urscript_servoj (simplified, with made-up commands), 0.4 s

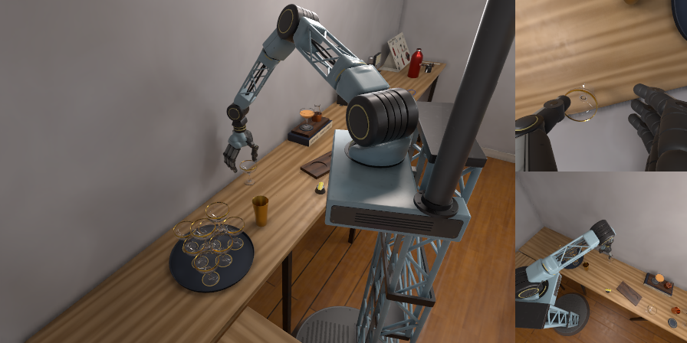R joints 57 69 25 88 -44 34 -56, 603 -463 182, -1 1 -100, 68 74 0, 108, tips 0 -66 176, 30 64 178, 0 64 178, -30 64 178. Torso joints 924. Camera 172 817 1072, 22 -79 -58, -97 -24 -5
servoj([1.0020, 1.2025, 0.4292, 1.5353, -0.7691, 0.5937, -0.9858])
rq_move(75)
set_thumb([0.000, -0.066, 0.176])
set_index([0.030, 0.064, 0.178])
set_middle([0.000, 0.064, 0.178])
set_ring([-0.030, 0.064, 0.178])
set_torso([0.924])

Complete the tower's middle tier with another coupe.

servoj([1.0611, 1.3042, 0.4745, 1.3605, -0.7908, 0.6792, -1.2037])
set_thumb([0.000, -0.067, 0.176])
set_index([0.030, 0.065, 0.178])
